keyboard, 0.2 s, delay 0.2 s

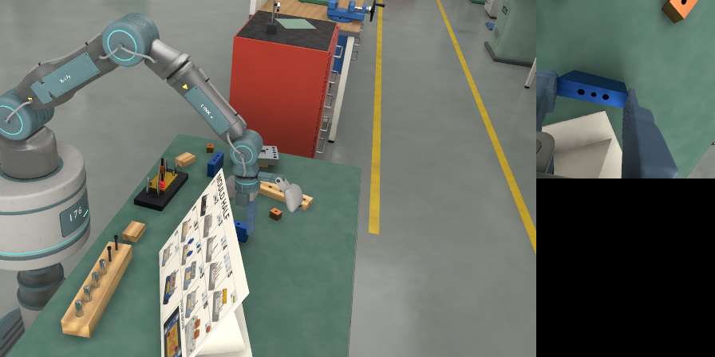R 37 878 1127, 10 99 -4, 94 -11 -33, 89. Base. Camera 924, 6 53 84, 99 -11 0

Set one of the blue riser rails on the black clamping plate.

> a8 r21 w9 x9
